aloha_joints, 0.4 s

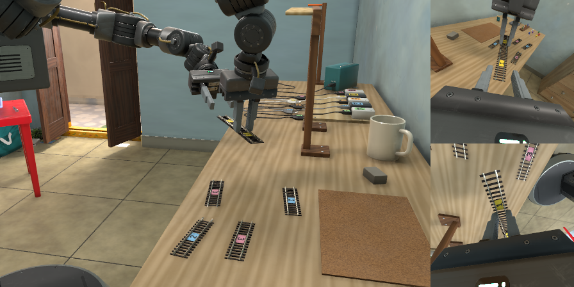R joints -43 131 14 105 -35 26 59, 482 -439 114, 4 24 -97, -98 19 0, 18. L joints 76 -8 -91 62 -26 22 -115, 511 -287 127, -17 -91 -38, -98 19 0, 41. Torso joints 659. Camera 24 -1162 376, 45 83 -33, 88 -47 0
[1.326, -0.144, -1.583, 1.084, -0.448, 0.390, -2.010, 0.38, -0.756, 2.282, 0.240, 1.837, -0.609, 0.462, 1.030, 0.16, 0.659]

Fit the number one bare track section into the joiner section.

[1.363, -0.056, -1.554, 1.191, -0.475, 0.385, -1.979, 0.38, -0.721, 2.165, 0.138, 1.781, -0.623, 0.446, 0.957, 0.00, 0.658]
